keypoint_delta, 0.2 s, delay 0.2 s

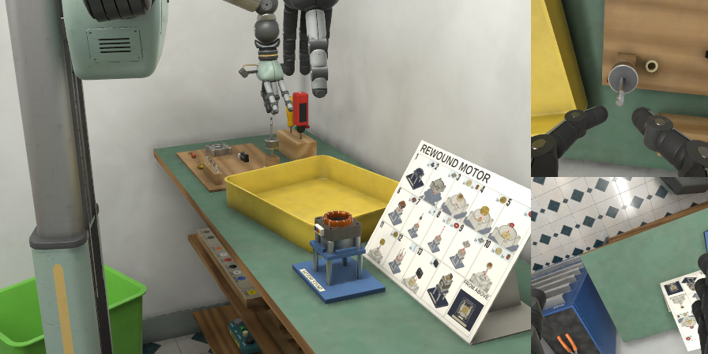R 56 178 939, 0 100 0, -7 0 100, 126, tips 0 -75 145, 23 74 147, 0 74 147, -23 74 147. L 3 505 2115, 3 100 -6, -35 7 93, 20, tips 0 20 145, 23 -102 130, 0 -18 147, -23 -102 130. Base. Camera 1528, -1 32 95, 100 3 0

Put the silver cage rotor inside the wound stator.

R500500500 L499525498499500505502499497t500501500i500499499m500500500r500498499 B500500500
